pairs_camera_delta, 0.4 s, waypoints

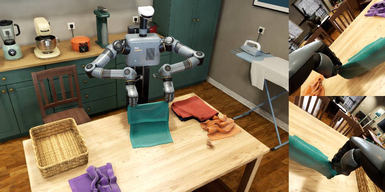R -68 59 1643, -2 88 47, 24 46 -85, 1, tips 17 32 123, 24 48 124, 6 51 126, -13 48 121. L 158 34 1696, -2 89 46, -24 -45 86, 0, tips 16 -34 124, 24 -49 125, 6 -50 124, -13 -47 121. Base. Camera 1915, 3 -85 -53

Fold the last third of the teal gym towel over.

R: position x=-8 y=+11 z=+40 rotation rx=+1.5 ry=-0.3 rz=+0.6 grip=-1 thumb thumb_x=+4 thumb_y=+33 thumb_z=-14 index index_x=-1 index_y=-19 index_z=-10 middle middle_x=+0 middle_y=-13 middle_z=-7 ring ring_x=+0 ring_y=+0 ring_z=+0 | L: position x=-7 y=+11 z=+40 rotation rx=+1.6 ry=+0.0 rz=+0.1 thumb thumb_x=+5 thumb_y=-35 thumb_z=-16 index index_x=-2 index_y=+21 index_z=-10 middle middle_x=+0 middle_y=+10 middle_z=-5 ring ring_x=+0 ring_y=+0 ring_z=+0 | base forward=+0 left=+0 turn_left=+0.0
